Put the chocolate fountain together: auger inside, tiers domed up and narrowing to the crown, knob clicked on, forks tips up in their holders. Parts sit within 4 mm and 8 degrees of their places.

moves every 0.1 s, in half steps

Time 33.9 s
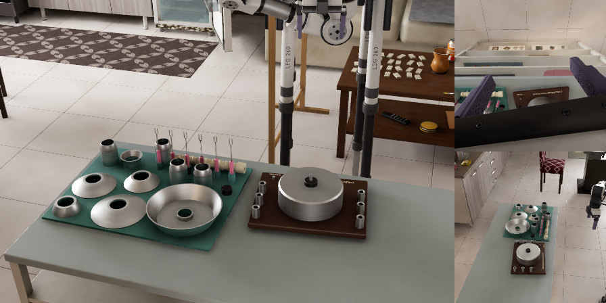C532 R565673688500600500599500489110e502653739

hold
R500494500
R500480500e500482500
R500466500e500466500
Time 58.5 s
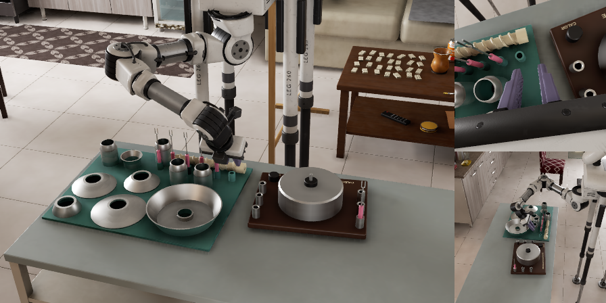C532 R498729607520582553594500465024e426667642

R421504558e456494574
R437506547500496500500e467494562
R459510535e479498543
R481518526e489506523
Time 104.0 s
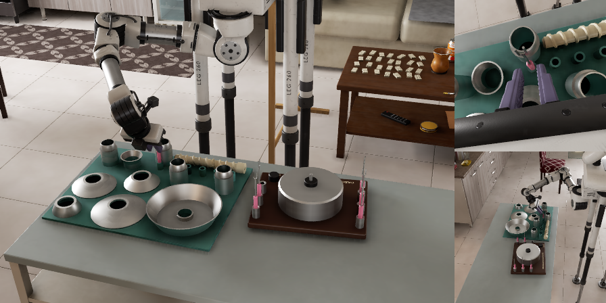C532 R442733635519582554594500467021e410662689

R508532521
R505526515
R503514508
hold
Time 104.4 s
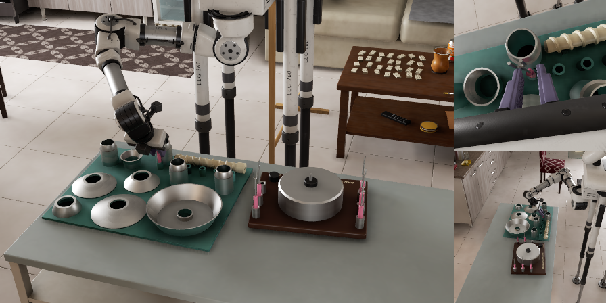C532 R443739639519582554594500467021e410665691

hold
R500500500500498500479
hold
R499500501
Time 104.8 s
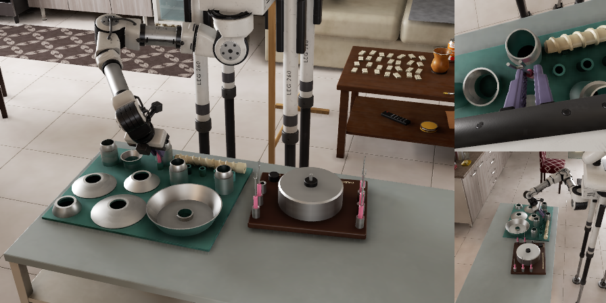C532 R443739639519582554595500468010e410665691

hold
hold
hold
R500484500
R501464499500502500500
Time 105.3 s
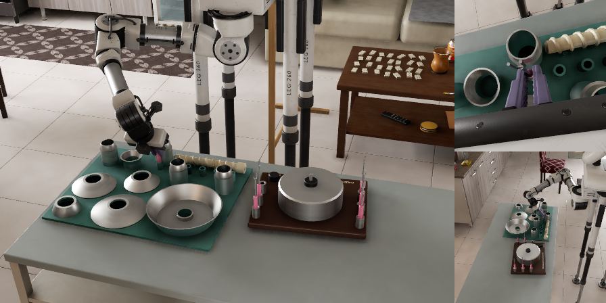C532 R443738639519582554595499468009e410664691

R504438498500510500500
R511420497500520500500
R528416485501528501500e510450510
R549424474501534501500e511452497
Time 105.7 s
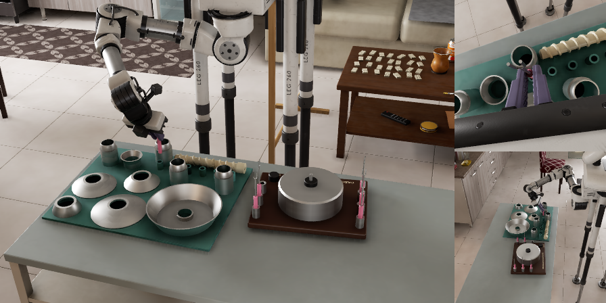C532 R446723638525582551590500456009e412656694

R568444462501538499500e509466481
R583466455500540497500e506480473
R590482450501540499500
R592490449500538500500
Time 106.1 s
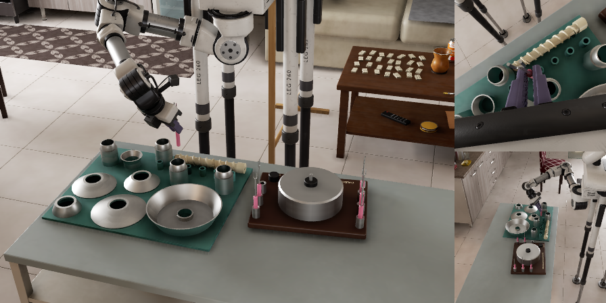C532 R462715629538582543575501433009e413650688

R592494446499540499500
R592498446499540499500e509490462
R593504447499540499500e511488459
R592506446500540500500e504508457
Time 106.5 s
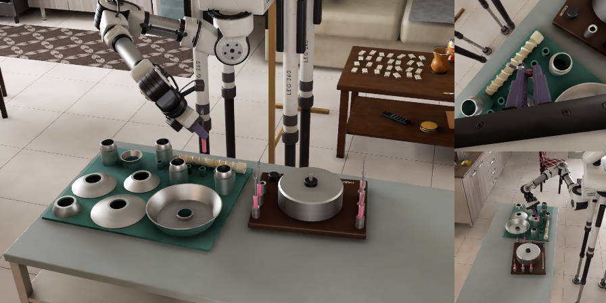C532 R481714618548582531553501415009e415648680

R590508447499540499500e500526456
R590512447499540499500e505514453
R589516446499540499500e515494449
R585518448499538499500
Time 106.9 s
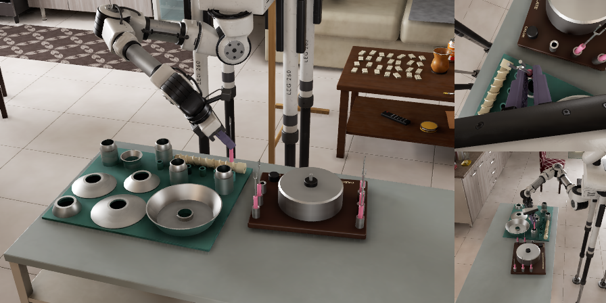C532 R500716606555582516527501404009e417650669

R569530458499534499500
R550540467499530499500
R529540481500520500500
R511534491499512501500
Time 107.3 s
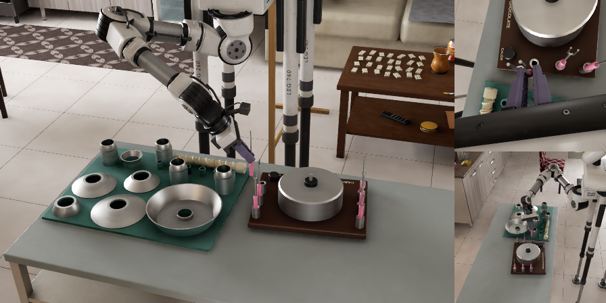C532 R510722600557582505508500400009e420648661

R503520497
hold
hold
R514502502
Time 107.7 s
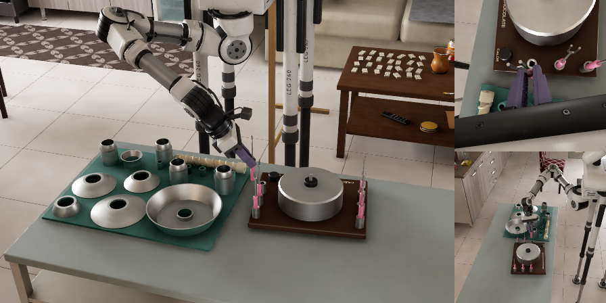C532 R511726599557582503505500400009e420648661

R530502503
R533506503
R526512502
R513512501
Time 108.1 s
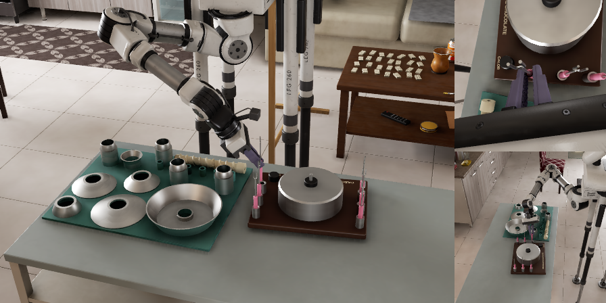C532 R517727600557582503505500400009e422648657

R506508500
R501506499
R500510500
R500520500
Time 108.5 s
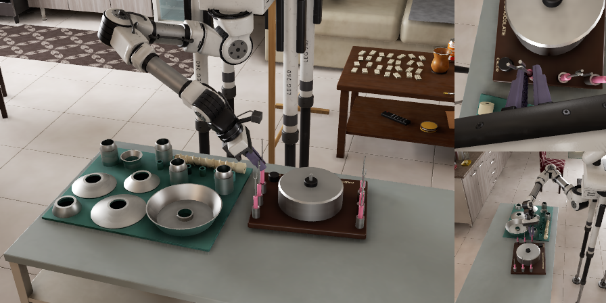C532 R518728599557582503505500400009e422648655

R500532500
R500536500
R500532500e502510489
R500520500e504502493
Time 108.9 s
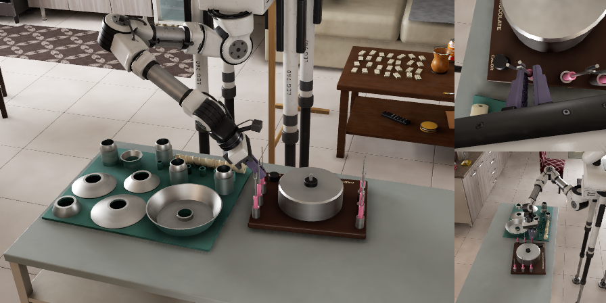C532 R518736600557582503505500400009e422651653

hold
hold
hold
R500504500500500500515
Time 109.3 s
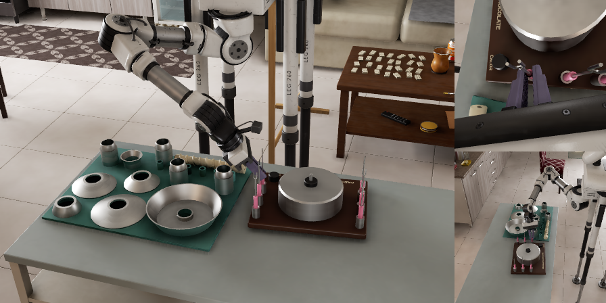C532 R518736600557582503505500400009e422651653

hold
hold
hold
hold
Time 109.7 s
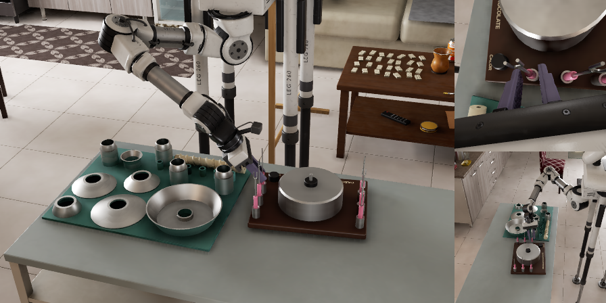C532 R518737599558582503505500400024e422652653

hold
R497496500
R490486499
R480474498501500501506
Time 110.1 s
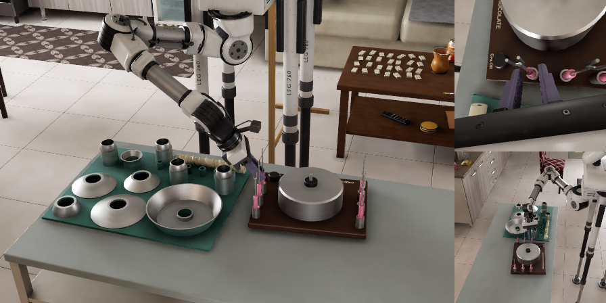C532 R516735599557582503505500400024e422651654

R463460496500502508500
R447452489500506514517e489480539
R428466477499510521500e484500535
R414486466500512527518e489502523
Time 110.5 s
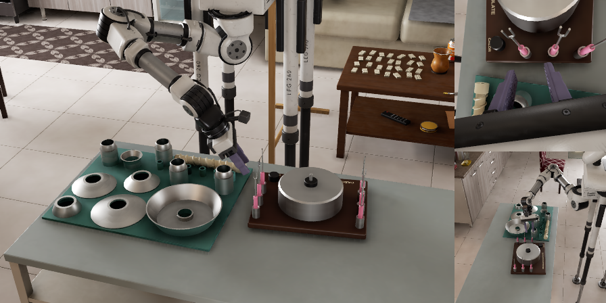C532 R504727596547588500500500400048e420648661

R407502456501512531500e496502507
R402510452501514534509e501502496
R401514451501514534500e502506489
R401516451503514535500e505504483
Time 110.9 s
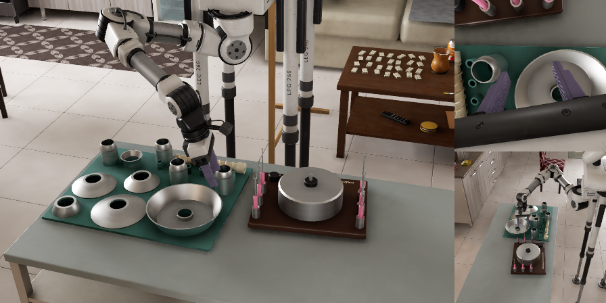C532 R483729587526597498490500400062e419649661

R405516452504514534500e511498477
R409516456504512531500e508510474
R428528466504510528500e506512476
R451540479504510523500e510510471
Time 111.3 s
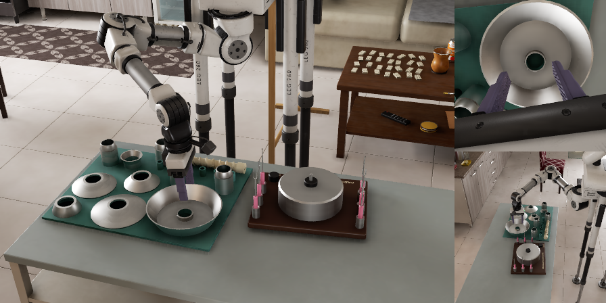C532 R467732579507600499482500402062e421651657

R477540489502506515500
R491532495
R500520500
hold
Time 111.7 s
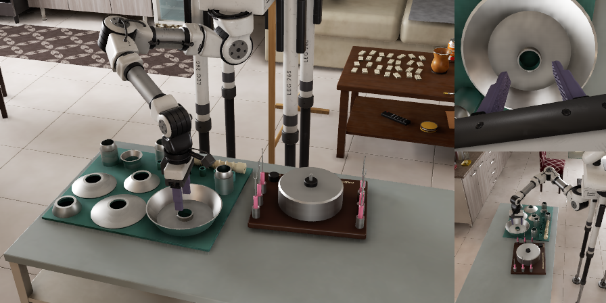C532 R464739578500600500479500402062e422653653

R500500500
hold
R500502500
R500512500
R500526503
R499542501
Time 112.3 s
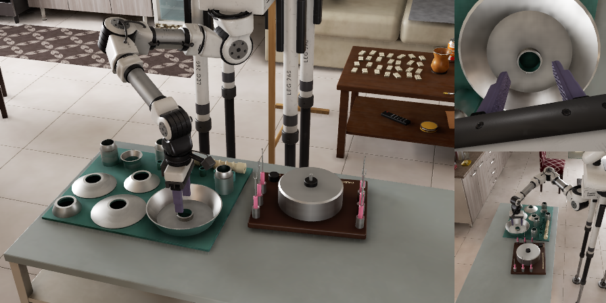C532 R464740578500600500480500402062e422654653

R500550500
R500544500
R500532500
R501518501
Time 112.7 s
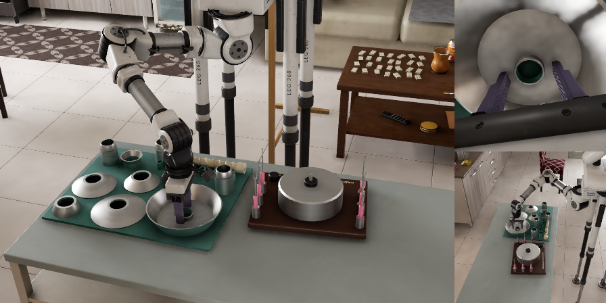C532 R464750578500600500480500402062e421659651

hold
hold
R500500500500500500460
R499500499500500500460
R499502499500500500460
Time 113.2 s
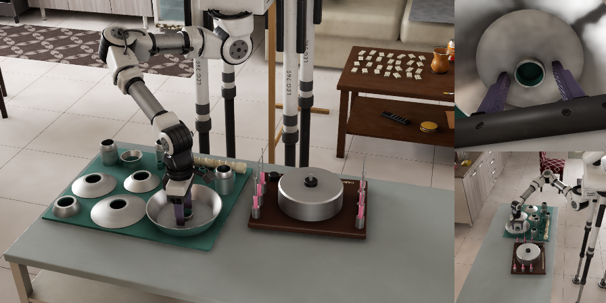C532 R464751578500600500480500402062e421659651

hold
R500500500500500500460
R500498500500502500460
R500498500500502500490
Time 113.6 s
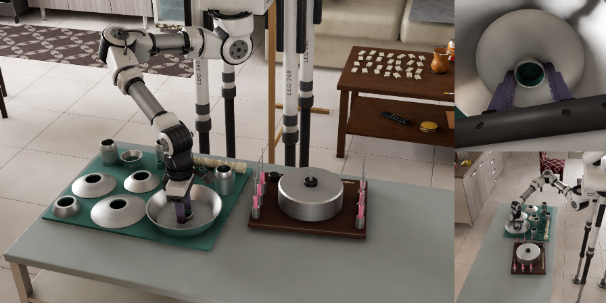C532 R464751578500600500479500402043e421659651

R500498500500500500490
R500500500500498500490
hold
hold
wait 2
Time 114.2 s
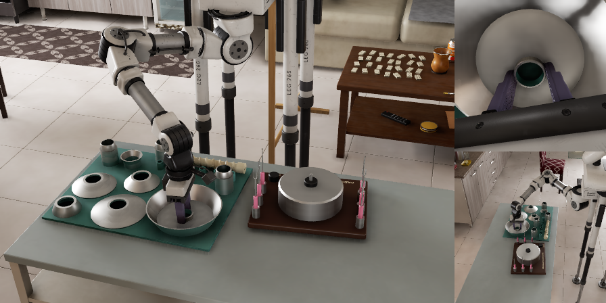C532 R464751578500600500480500402043e421659651

R500482500
R501460501
R504430501
R511408502
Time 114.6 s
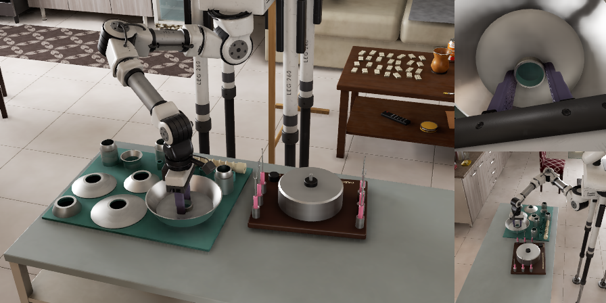C532 R465741578500600500480500402043e422655652

R523396502
R534394504e505472510
R547398505e506486500
R557404507e508500486
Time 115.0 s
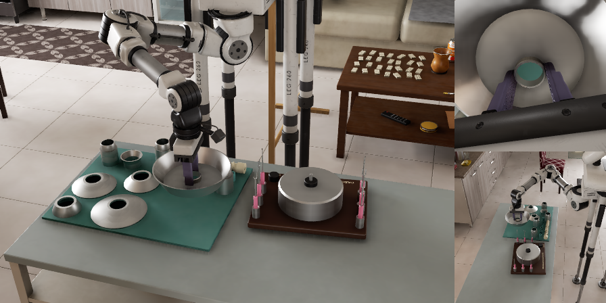C532 R473720579500600500479500402043e423648654

R568410506e515496475
R577418509e519502465
R587428510e527492459
R592440510e538478456
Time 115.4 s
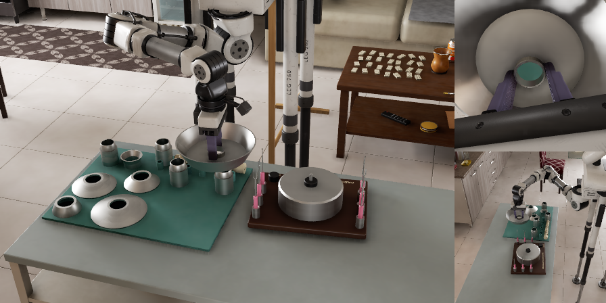C532 R490703581500600500479500402043e427648648

R601452509e543486448
R605464511e546502439
R609482512500500500500e552504436
R611498513
